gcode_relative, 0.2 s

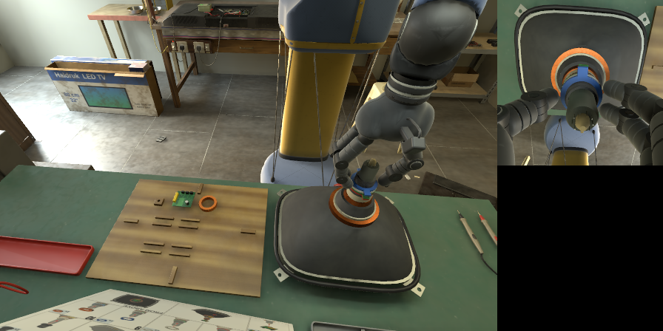R 841 -28 254, 0 -1 -100, 0 -100 1, 51, tips 0 -38 177, 15 36 178, -15 36 178. Base. Camera 1207 -216 625, -71 -9 -70, -11 99 -1

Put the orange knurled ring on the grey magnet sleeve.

G91 G1 X-0.4 Y-0.4 Z17.7 A0.0 B0.0 C0.0 S51.2
